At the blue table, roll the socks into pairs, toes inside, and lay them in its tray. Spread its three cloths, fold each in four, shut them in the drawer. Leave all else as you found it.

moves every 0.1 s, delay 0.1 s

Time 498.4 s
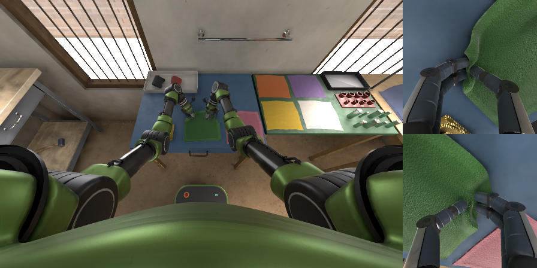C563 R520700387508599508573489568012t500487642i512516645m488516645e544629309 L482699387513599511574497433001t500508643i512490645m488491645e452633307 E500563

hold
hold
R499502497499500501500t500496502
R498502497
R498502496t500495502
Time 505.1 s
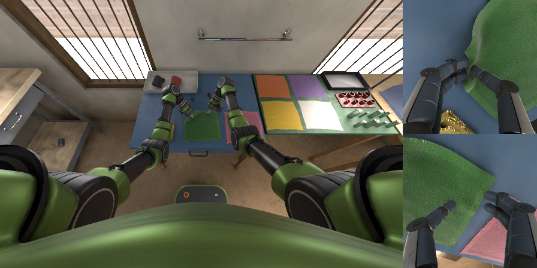C563 R523693388504600503582495557048t500467646i512532647m488532647e547629310 L482693384517596520570503429001t500508643i512490645m488491645e451639299 E500563

hold
hold
R499500501500502500500
R499500503500504500500
R499500504500506500500
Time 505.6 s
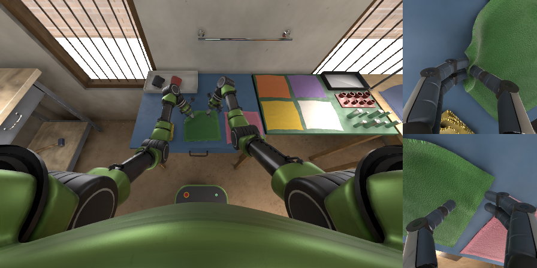C563 R523693388504600503583495556049t500467646i512532647m488532647e547629310 L482693384517596520570503429001t500508643i512490645m488491645e451639299 E500563

R499500505500508500500
R499500505500509500500
R499500505500509501500i500499500
R499502504500510501500
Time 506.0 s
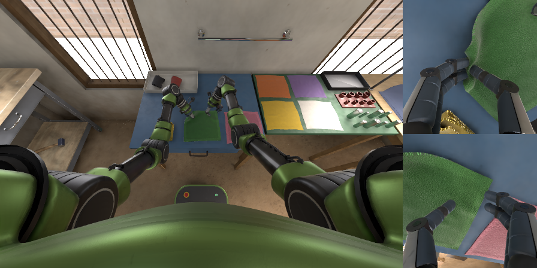C563 R522693390504600502588496548049t500467646i512532647m488532647e547628311 L482693384517596520570503429001t500508643i512490645m488491645e451639299 E500563

R499503504500510501500
R499504503500510500500
R499504503500510500500t500501500
R499505502500510501500m500499500
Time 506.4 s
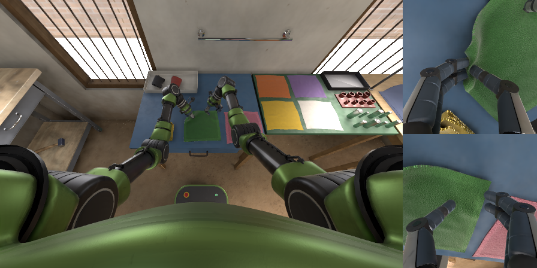C563 R522694392503600501593496537048t500467646i512532647m488532647e547628312 L482693384517596520570503429001t500508643i512490645m488491645e451639299 E500563

R500505501500510501500
R500506500500508501500
R500507499501507500500
R500510499
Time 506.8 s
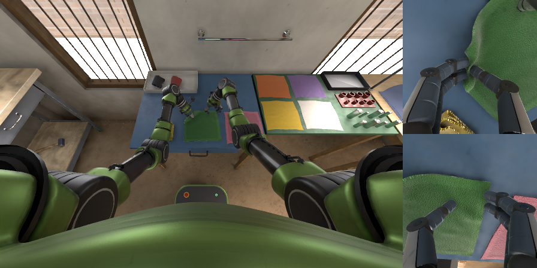C563 R522696393503600501596497526047t500467646i512532647m488532647e548628312 L482693384517596520570503429001t500508643i512490645m488491645e451639299 E500563

R500511499
R500508499500500500500
R500504499
hold
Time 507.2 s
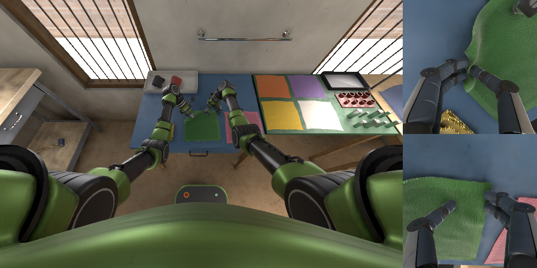C563 R522699393503600501597497524047t500468645i512532647m488532647e548628311 L482693384517596520570503429001t500508643i512490645m488491645e451639299 E500563

hold
hold
R499502498t500502500i500498500m500498500
R498503498500500499500t500508499i500494499m500494499
R497503498t500513497i500490498m500490498
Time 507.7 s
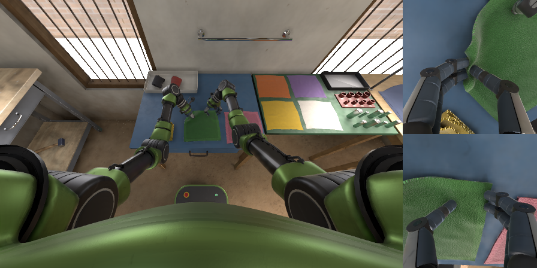C564 R519697390502600501597498524045t500469645i512531647m488531647e546626309 L479691381517596521571503429001t500508643i512490645m488491645e449637296 E500563

R497503497500500498500t500513497i500489498m500490498
R498502497t500511497i500491498m500491498
R498501497501500498500t500508498i500493499m500492499
R498501497t500507499i500494499m500493499
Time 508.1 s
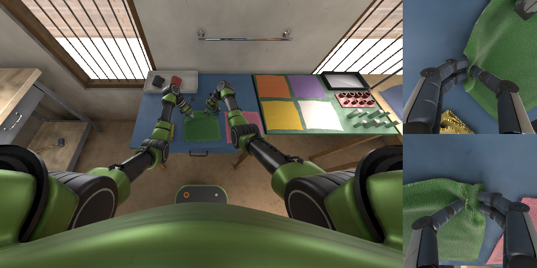C563 R521700393504600501597496524022t500482642i512520644m488521644e547628312 L482693384517596520570503429001t500508643i512490645m488491645e451639299 E500563

R497501497501500498500i500495500
R497501498t500505500i500496500m500495500
R497501498500500498500t500502501i500498501m500498501
Rt500500501i500500501m500500501
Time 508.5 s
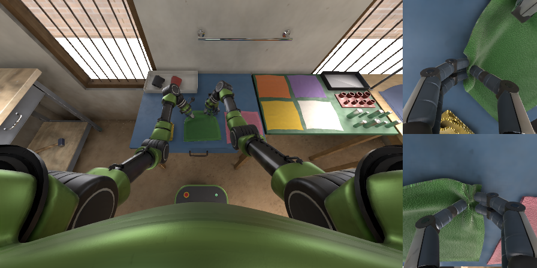C563 R519700392506600502597494524012t500486642i512515644m488515644e546629311 L482693384517596520570503429001t500508643i512490645m488491645e451639299 E500563

Rt500498502i500501501m500500501
Ri500501501m500500501
Rt500497502m500501501
Ri500501501
Rt500497502
R499503498500500499500t500496502i500502501m500501501
R498503497t500495502
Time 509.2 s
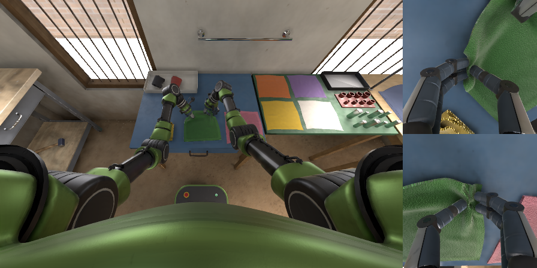C563 R519700393506600502597493524013t500486643i512516646m488516646e545629311 L482693384517596520570503429001t500508643i512490645m488491645e451639299 E500563

R497503497501500498500m500502501
R496503497501500497500t500496502
R496503497t500501500i500497499m500497499
R496503497500500498500t500505499i500493498m500492498
